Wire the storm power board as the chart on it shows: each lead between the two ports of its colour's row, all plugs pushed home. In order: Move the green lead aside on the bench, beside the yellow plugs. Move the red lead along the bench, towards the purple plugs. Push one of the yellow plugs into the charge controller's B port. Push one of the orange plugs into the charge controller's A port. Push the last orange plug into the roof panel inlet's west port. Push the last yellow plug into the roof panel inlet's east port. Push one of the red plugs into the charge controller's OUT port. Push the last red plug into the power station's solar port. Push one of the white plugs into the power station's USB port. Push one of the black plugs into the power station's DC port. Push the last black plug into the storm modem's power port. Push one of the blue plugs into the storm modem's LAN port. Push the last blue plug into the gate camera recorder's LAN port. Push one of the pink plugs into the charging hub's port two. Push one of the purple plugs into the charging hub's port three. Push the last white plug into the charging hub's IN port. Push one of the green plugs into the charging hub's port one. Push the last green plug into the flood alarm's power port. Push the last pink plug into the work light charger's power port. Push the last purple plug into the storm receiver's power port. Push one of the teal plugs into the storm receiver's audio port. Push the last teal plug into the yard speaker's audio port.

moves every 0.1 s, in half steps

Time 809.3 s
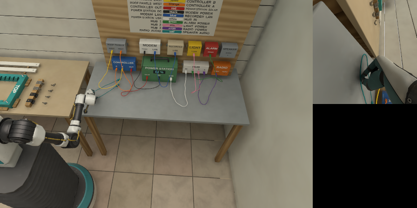C553 R379833517534577554416500554000t513538623i517546624m506545564r490543557l478541552e365800405

R489496449l500500499
R490498451m500500499
R490498451
R490496453
R490496451
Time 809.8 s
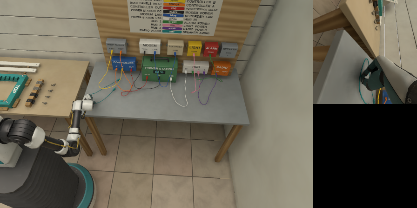C553 R377833506534577554416500554000t513538623i517547624m506545563r490543556l478541551e367802392

R490498451
R492498450
R490498453
R490498453
R490498453
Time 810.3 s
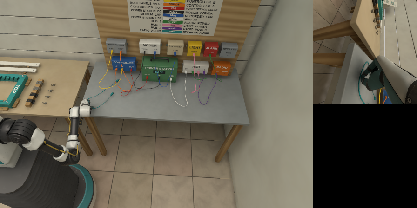C553 R375833493534577554416500554000t513538623i517547624m506545563r490543556l478541551e370802379

R490496453
R490496453
R492498465
R494498481
R498496509
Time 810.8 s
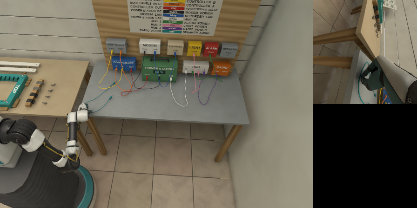C553 R373833484534577554416500554000t513538623i517547624m506545563r490543556l478541551e373801369

R500494535
R504482543
R507468531
R511456516
R512452511
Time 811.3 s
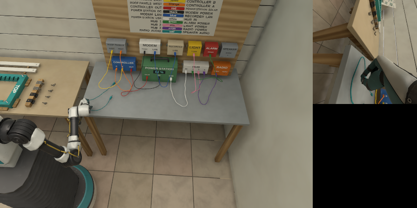C553 R375827492534577554416500554000t513538623i517546624m506545563r490543556l478541551e374801376

R511450509t503509497i501491496m500501498r500501498l500501499
R512452511t502500500i500501500
R507464508t502499500m500500501r500499501l500500501
R502480506i501500500m500499504r500498503l501499503
Rm500498505r500498504l501498503
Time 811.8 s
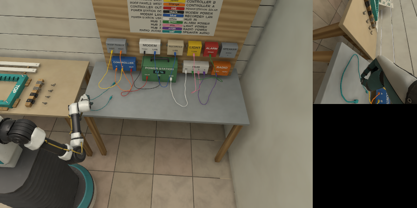C553 R378819494534577554416500554000t514536623i518549625m506545564r490542557l478541552e380798379

Rm500499504r500499503l501499502
Rt502508498i501492497l501499502
Rt503514496i502486494m500501500r499500500l500501500
Rt502510497i501490496m500500497r500501497l500501498
R498500501t501500500i501500500m500500497
Rt502499500i501501500r500501499
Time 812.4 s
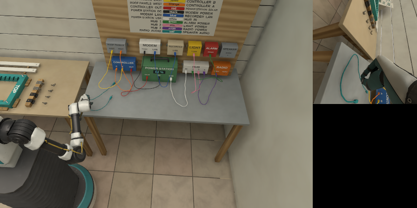C553 R378819494534577554416500554000t513538623i517547624m506544565r490542558l478541553e380798380

Rm500500501r500500501l500500501
R498496501m500500503r500499502l501499502
Rt501504499i500496499m500500504r500499503l501499502
Rt502510497i502489496m500500502r500500501
R503496503t502512496i502488495m500500499
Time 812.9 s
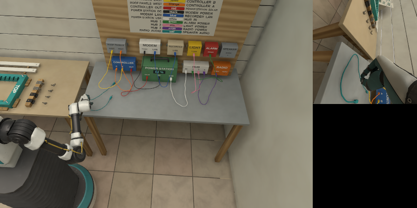C553 R378819494534577554416500554000t514537623i519548625m506544568r490542560l479540554e380798380

R518490520496494499500t501506498i500496498m500500501r500500501l500500501
R538486539491488498500t500495500i495511501m500499505r500499504l500499504
R559484553485482500500t500488501i494523503m500500506r500500504
R574486560484480503500i496520502m500500506l500500503
R581486557485480506500t500492501i497511500r500500502l500500502
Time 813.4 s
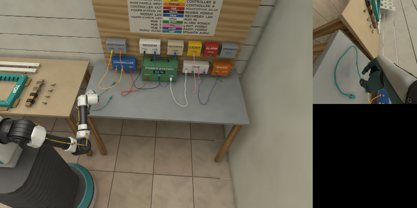C553 R389817503529581551411504545009t515530623i517565627m506544573r490542563l479539558e388791393

R582492551488482510500t500497501
R573498543493484510500
R561506536496488509500r500499501
R548510530498492507500t500501500
R539512526499494504500r500499501
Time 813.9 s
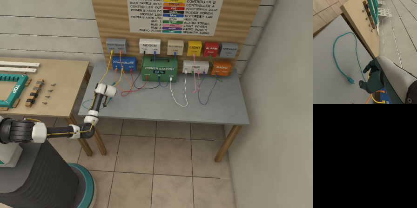C553 R406818514515586548406498533013t515527624i516567625m506544575r490541565l478539559e391780413

R527510521
R517508516
R506504507
R500498500500500500500
hold
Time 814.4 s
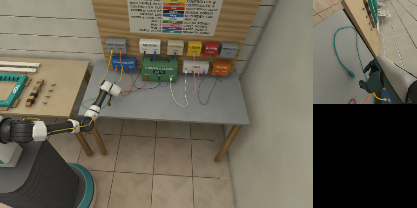C553 R410821518513587548405497531013t515527624i516567625m506544575r490540566l478539559e389776420

hold
hold
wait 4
R494504493507500496500
R493512490515502494500
R490516486521502492500
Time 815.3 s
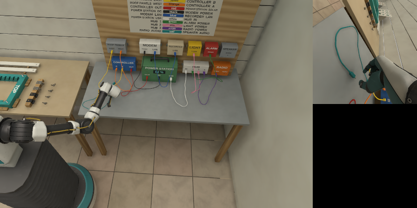C553 R410822517515584552405498531013t515527624i515567625m506544575r490540566l478539559e390778417

R492514488521502494500
R493518490521502494500
R496520493521502494500
R496520495521500494500
R497522497521500492500
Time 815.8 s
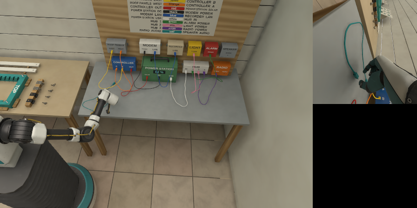C553 R409827516520574564406497533013t515527624i515567625m506544575r490540566l478539559e391784406

R497526497521500492500
R496528495519500492500
R496524495512500497500
R498516499
R498508499
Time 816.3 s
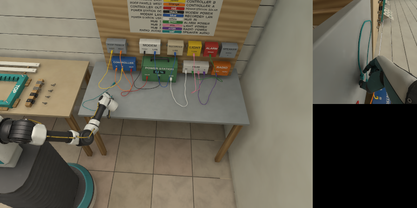C553 R409833516524563574405498532013t515527624i515567625m506544575r490540566l478539559e390786402

hold
Rt501501500
Rt502505499i501495499m500500499r500500499
R498498499t502511497i501489497m500500497r500500497l500500498
Rt503517495i503483495l501500497
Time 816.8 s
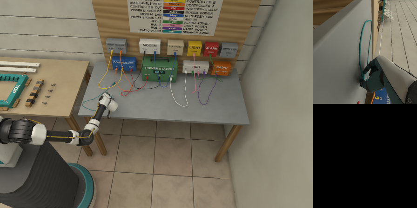C553 R409834516524563574405497532007t514531623i516563624m507544573r490540565l478539559e390786403

R498500499i502486496m500500497r500500497
Rm500500497r500500497l501501498
Rm500500497r500500497l501501498
Rt501510497i501489496m500500497r500500497l500500498
Ri502489496m500500497r500500497l500500498
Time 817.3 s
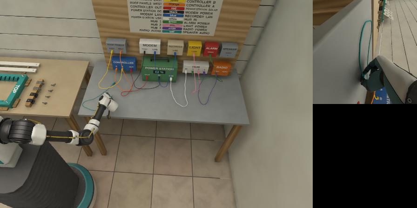C553 R409834516523563574405497532000t515536622i516558624m507544568r491540560l479540554e390786403

Rt502511497m500500497l500500498
hold
R499498498i502488496m500500497r499501498l500501498
R499490498
R498482499
R499474504t501509498i501490497m500501498r500502499l500501499
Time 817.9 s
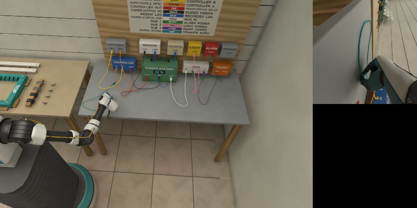C553 R409833516523563574405497532000t515536623i516558624m507544564r490541557l478541552e390786402

R500470508t500504499i500495499
R503464516t500503499i500497499
R503462518
R504472513t501505499i501495499m500500501
hold
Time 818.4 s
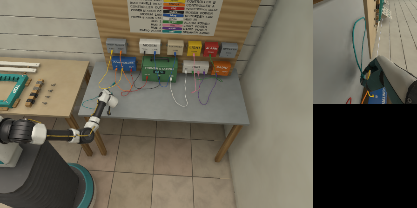C553 R410826520524563574405498532001t515535623i516559624m507545563r490542556l478542551e391784405

hold
hold
hold
R496482495499500498500
R495468491499498496500
R496454487496498493500t500506499i501494498l500500501
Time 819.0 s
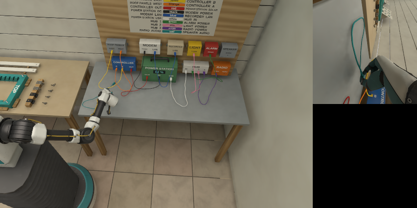C553 R410823519524563574405499532001t515535623i516559625m507545563r490542556l478542551e392784404

R497448484496498493500
R498440486496500493500
R499436488498500492500
R496434493497500490500
R492430494497500490500
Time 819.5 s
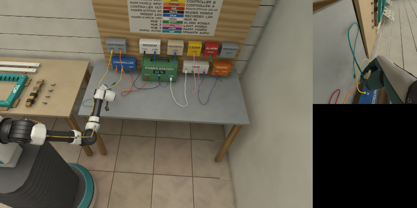C553 R410810516528564572405506531001t515536624i516558625m507545563r490542556l478542552e397781400

R485418492497502490500
R482408487499502488500
R475398484499504484500
R472392483501504483500
R470386482503506482500
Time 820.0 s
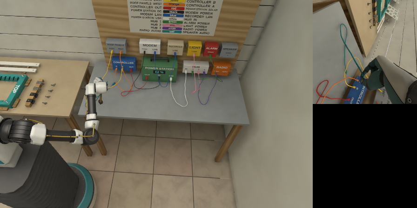C553 R406787513537561570407518534001t515536624i516558625m507545563r490542556l478542552e402776399

R472386483506508484500t501507498i501492498
R475386486510510485500t501506498i501493498
R478382490514512485500
R479380492519512486500
R479380494521514488500
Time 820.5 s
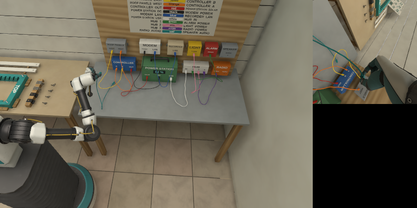C553 R401758510551548572414526544001t515536624i516558625m507545563r490542556l478542552e403772403

R483382492522514489500
R483382492522512489500
R485380492524512491500
R485382492526512490500
R486380489527512492500
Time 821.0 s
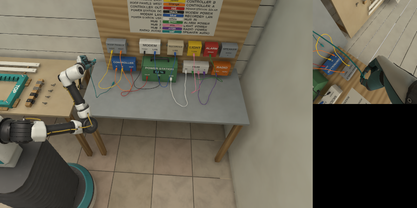C553 R398731509561531573421523556001t515535624i516558625m507545563r490542556l478542552e396771418

R486380489527510494500
R489380491527510494500
R489384491526510495500
R489388491526508495500
R486392489524508495500
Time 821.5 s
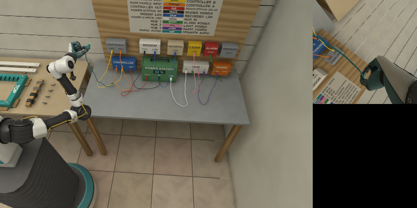C553 R396699506568509572427511567001t515536624i516558625m507545563r490542556l478542552e384763437

R486402489520506496500t501507498
R484408488518506497500l501500500
R484420488515504496500t501506498
R484432488513504496500
R485440490511504495500
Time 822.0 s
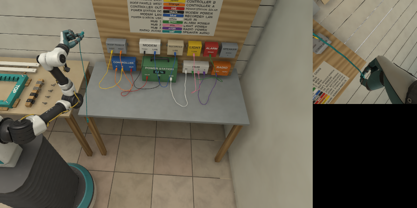C553 R393678504571497570430503571001t515535624i517558625m507545563r490542556l478542552e372752449

R485442490511504495500
R487446491510502497500
R490452493508502498500
R493462496506502498500
R493472496503502497500
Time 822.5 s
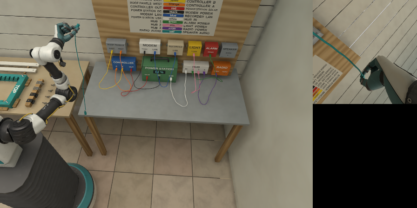C553 R391666503573490568432500573001t515535624i517558625m507545563r490542556l478542552e365744455

R493484496
hold
R497496497
hold
hold
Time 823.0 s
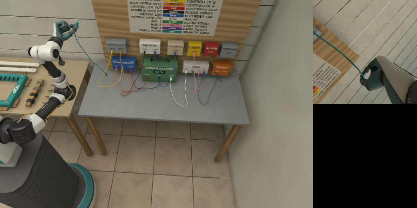C553 R391664503573489568432500573001t515535624i517558625m507545563r490542556l478542552e364742455

hold
hold
hold
hold
hold
